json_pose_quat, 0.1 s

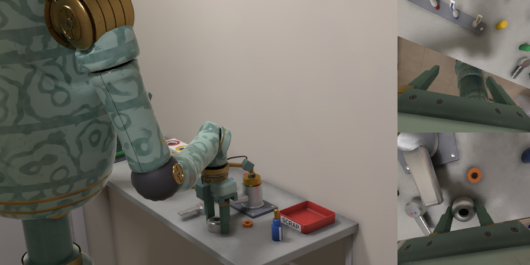R 361 -144 13, 0 0 -100, -17 -98 0, 49. L 357 171 128, 0 0 -100, 0 -100 0, 110. Base. Camera -538 -1107 669, 63 71 -31, 73 -68 -7
{"right": {"position": [0.361, -0.144, 0.013], "rotation": [0.001, -0.996, 0.088, 0.000], "gripper": 0.049}, "left": {"position": [0.357, 0.171, 0.128], "rotation": [0.002, -1.000, -0.001, 0.002], "gripper": 0.110}, "base": [0.000, 0.000, 0.000]}

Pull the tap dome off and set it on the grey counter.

{"right": {"rotation": [0.002, -0.996, 0.088, -0.001], "gripper": 0.068}, "left": {"position": [0.358, 0.171, 0.128]}}
